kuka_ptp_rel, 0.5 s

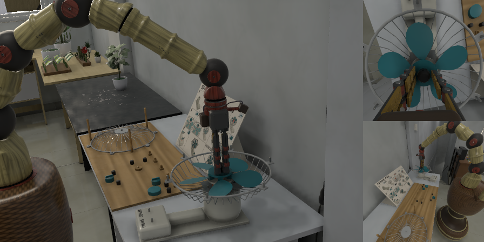R joints 22 27 25 74 0 54 167, 650 -248 917, 0 0 -100, 15 99 0, 39. Torso joints 169. Base. Camera 207 -1337 1476, 28 90 -33, 94 -32 -8

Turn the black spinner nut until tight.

PTP_REL {A1 -0.05, A2 0.16, A3 -0.07, A4 -0.17, A5 -0.04, A6 0.35, A7 -46.82}
